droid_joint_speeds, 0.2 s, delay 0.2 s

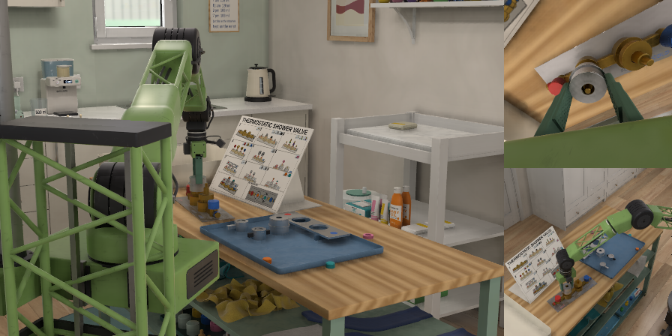R joints -18 65 57 0 58 76, 1066 326 87, 0 0 -100, -85 -53 0, 55. Torso joints 726. Base. Camera -1147 -697 628, 92 34 -20, 35 -94 0

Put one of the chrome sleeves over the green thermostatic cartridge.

[0.00, 0.03, 0.01, 0.00, -0.04, 0.00, 0.55, 0.000, 0.000, 0.000, 0.00]
